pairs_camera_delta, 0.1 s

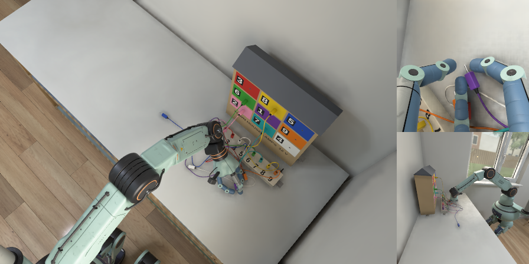R 141 206 1283, 43 81 39, -38 -23 89, 21, tips 0 -19 147, 17 9 146, -16 6 146. Base. Camera 1284, 1 -38 -92

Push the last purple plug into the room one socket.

position x=-3 y=-5 z=+5 rotation rx=+0.0 ry=-0.1 rz=-0.1 grip=+1 thumb thumb_x=+0 thumb_y=+0 thumb_z=+0 index index_x=+1 index_y=+0 index_z=-1 middle middle_x=-1 middle_y=+4 middle_z=+1 | base forward=+0 left=+0 turn_left=+0.0
